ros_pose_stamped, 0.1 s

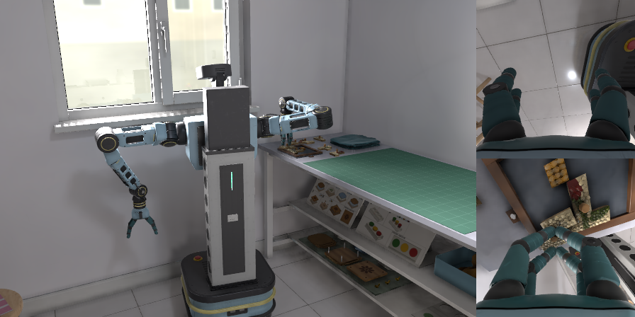R 269 -420 802, 0 1 -100, -98 18 0, 0, tips 19 -7 132, 19 6 132, -19 7 132, -19 -6 132. L 101 394 458, 0 0 -100, 0 -100 0, 112, tips 19 66 131, 19 -66 131, -19 -66 131, -19 66 131. Base. Camera -1837 407 1365, 93 -24 -28, -26 -97 -2
right_pose: {position: {x: 0.2688, y: -0.4205, z: 0.8015}, orientation: {x: -0.639, y: 0.769, z: 0.002, w: 0.003}}
right_gripper: {position: 0.0000}
right_thumb: {thumb_x: 0.0186, thumb_y: -0.0071, thumb_z: 0.1315}
right_index: {index_x: 0.0186, index_y: 0.0065, index_z: 0.1315}
right_middle: {middle_x: -0.0186, middle_y: 0.0073, middle_z: 0.1316}
right_ring: {ring_x: -0.0186, ring_y: -0.0059, ring_z: 0.1319}
left_pose: {position: {x: 0.1005, y: 0.3940, z: 0.4576}, orientation: {x: 1.000, y: 0.000, z: -0.001, w: 0.000}}
left_gripper: {position: 0.1117}
left_thumb: {thumb_x: 0.0186, thumb_y: 0.0661, thumb_z: 0.1311}
left_index: {index_x: 0.0186, index_y: -0.0661, index_z: 0.1310}
left_middle: {middle_x: -0.0186, middle_y: -0.0661, middle_z: 0.1310}
left_ring: {ring_x: -0.0186, ring_y: 0.0661, ring_z: 0.1310}
base: {forward: 0.0000, left: 0.0000, turn_left: 0.000}

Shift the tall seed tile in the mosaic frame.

right_pose: {position: {x: 0.2690, y: -0.4205, z: 0.8074}, orientation: {x: -0.639, y: 0.769, z: 0.003, w: 0.003}}
right_gripper: {position: 0.0009}
right_thumb: {thumb_x: 0.0186, thumb_y: -0.0111, thumb_z: 0.1305}
right_index: {index_x: 0.0186, index_y: 0.0095, index_z: 0.1305}
right_middle: {middle_x: -0.0186, middle_y: 0.0083, middle_z: 0.1306}
right_ring: {ring_x: -0.0186, ring_y: -0.0069, ring_z: 0.1309}
